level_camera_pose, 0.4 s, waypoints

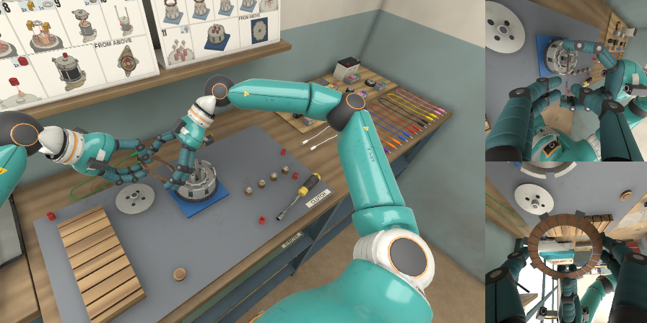R -153 494 424, -56 71 -43, 60 -1 -80, 105, tips 0 -64 146, 12 59 147, -12 58 146. L -188 458 400, 55 71 43, 56 -70 44, 14, tips 0 16 146, 12 -15 147, -12 -15 147. Base. Camera 692, 7 73 68, 100 -9 0
R462624356444571457560499420105t500500500i500500500m500500500 L453614350555571543556430544014t500500500i500500500m500500500 B500500500

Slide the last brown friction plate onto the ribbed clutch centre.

R462624357445572458559499419091t500503501i500500501m500495501 L449611346552573544553432550014
